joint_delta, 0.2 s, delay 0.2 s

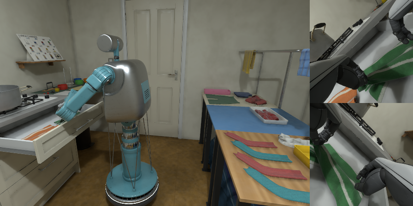R joints 58 28 -75 109 13 -82 74, 512 -76 831, 11 1 -99, 99 3 11, 9, tips 14 35 124, 22 61 126, 4 57 125. L joints 49 26 -62 109 9 -86 66, 519 95 834, 10 0 -99, -99 -4 -10, 0, tips 15 -40 124, 21 -47 124, 4 -49 125. Torso joints 280. Base. Camera -461 1181 1322, 20 -94 -29, -98 -21 0

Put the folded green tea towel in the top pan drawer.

R488502496520491485508517t500491501i500506500m500509501 L492497495496489506505501t503480492i499511495m500507496 B500500500
